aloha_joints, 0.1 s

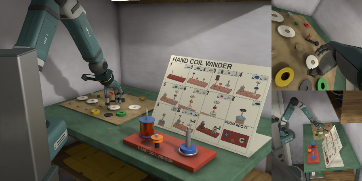R joints 22 24 125 -6 0, 532 -178 36, 1 0 -100, 92 -38 1, 64, tips 15 7 124, 24 86 125, 7 87 125. Torso joints 608. Base. Camera -767 -462 495, 95 13 -29, 13 -99 -4
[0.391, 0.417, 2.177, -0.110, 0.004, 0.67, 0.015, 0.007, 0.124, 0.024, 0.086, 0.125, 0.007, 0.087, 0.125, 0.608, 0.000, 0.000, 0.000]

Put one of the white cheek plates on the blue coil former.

[0.391, 0.446, 2.178, -0.142, 0.004, 0.58, 0.015, 0.012, 0.124, 0.024, 0.081, 0.125, 0.007, 0.082, 0.125, 0.608, 0.000, 0.000, 0.000]
